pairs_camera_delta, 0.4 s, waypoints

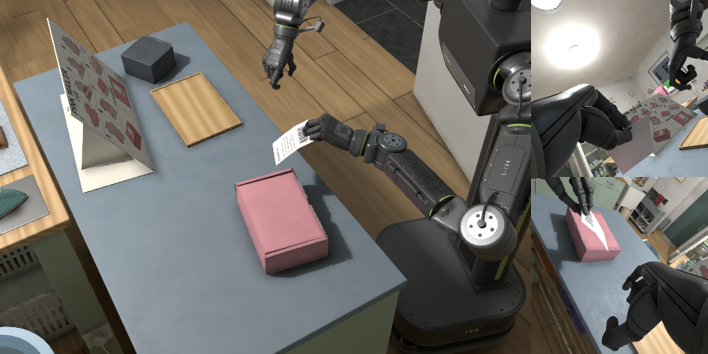R 49 -243 1617, 15 68 72, -56 66 -50, 29, tips 13 11 91, 13 68 92, 5 37 63, -8 34 55, -18 33 50. L 97 -110 1478, -75 9 65, 55 63 54, 0, tips 12 -27 105, 20 -37 104, 5 -35 103, -8 -36 47, -19 -35 43. Base. Camera 2089, -5 -66 -75

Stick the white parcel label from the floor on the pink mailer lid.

R: position x=+2 y=-1 z=-1 grip=-1 thumb thumb_x=+0 thumb_y=+0 thumb_z=+0 index index_x=+0 index_y=+0 index_z=+0 middle middle_x=+0 middle_y=+0 middle_z=+0 ring ring_x=+0 ring_y=+0 ring_z=+0 little little_x=+0 little_y=+0 little_z=+0 | L: position x=+2 y=+0 z=-1 rotation rx=+0.0 ry=-0.1 rz=+0.1 thumb thumb_x=+1 thumb_y=-10 thumb_z=-3 index index_x=-1 index_y=+2 index_z=-1 middle middle_x=-1 middle_y=+4 middle_z=-3 ring ring_x=+0 ring_y=+0 ring_z=+0 little little_x=+1 little_y=+0 little_z=+1 | base forward=+54 left=-14 turn_left=+7.3
